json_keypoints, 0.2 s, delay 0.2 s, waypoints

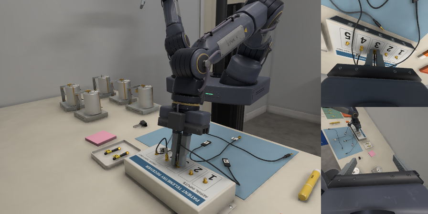R 388 -205 470, 68 43 -59, 71 -58 40, 110. L 704 271 57, 26 2 -97, -10 100 0, 8. Camera 1085 553 346, -72 -62 -32, -65 76 -4
{"right": {"points": [306.3, -256.9, 541.4, 341.4, -167.4, 444.5, 434.2, -242.4, 496.1]}, "left": {"points": [672.6, 268.1, 173.0, 702.6, 284.9, 57.2, 705.3, 256.9, 57.2]}}

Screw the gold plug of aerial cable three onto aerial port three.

{"right": {"points": [306.6, -256.5, 541.5, 341.8, -167.0, 444.6, 434.5, -242.1, 496.3]}, "left": {"points": [682.1, 293.4, 172.1, 716.3, 284.3, 56.2, 693.0, 259.3, 56.3]}}
